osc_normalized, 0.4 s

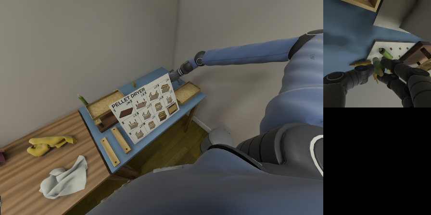R 775 -252 880, 26 70 -66, -66 63 41, 5, tips 0 -15 175, 15 16 178, -15 10 176. Base. Camera 125 -33 1480, 57 -20 -80, -33 -94 0

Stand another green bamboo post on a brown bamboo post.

[0.205, -0.150, 0.247, -0.367, 0.038, 0.111, 1.00, 0.000, 0.000, 0.000, 0.000, 0.000, 0.000, 0.000, 0.000, 0.000, 0.000, 0.000, 0.000]
